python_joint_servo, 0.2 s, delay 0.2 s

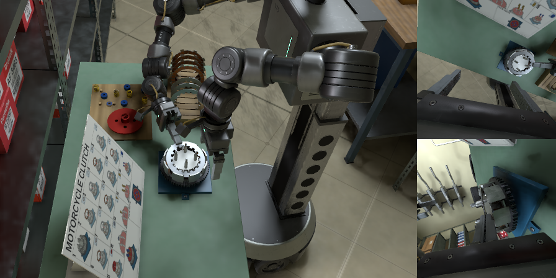R joints 73 11 -111 81 2 27 -23, 477 154 90, -22 94 -27, 6 -26 -96, 1. L joints -30 137 33 116 -64 31 149, 448 390 293, 0 0 -100, 0 -100 0, 110. Torso joints 778. Camera 695 1061 1151, -22 -63 -74, -97 23 9
right.servo_j([1.282, 0.190, -1.938, 1.416, 0.026, 0.469, -0.401])
right.gripper.move(0.001)
left.servo_j([-0.531, 2.386, 0.574, 2.026, -1.124, 0.544, 2.600])
left.gripper.move(0.110)
torso.move(0.778)

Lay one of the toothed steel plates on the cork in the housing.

right.servo_j([1.280, 0.187, -1.941, 1.408, 0.025, 0.476, -0.405])
right.gripper.move(0.000)
